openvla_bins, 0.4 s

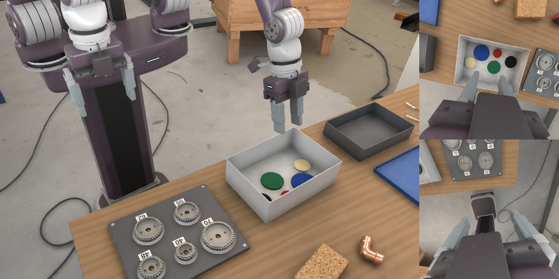R -210 -80 671, 0 76 65, -83 36 -42, 94. L 186 -38 778, 15 88 46, -83 36 -42, 45. Camera 659, 0 -76 -65

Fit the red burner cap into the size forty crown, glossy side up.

128 128 128 128 128 128 255 134 189 116 117 134 123 122
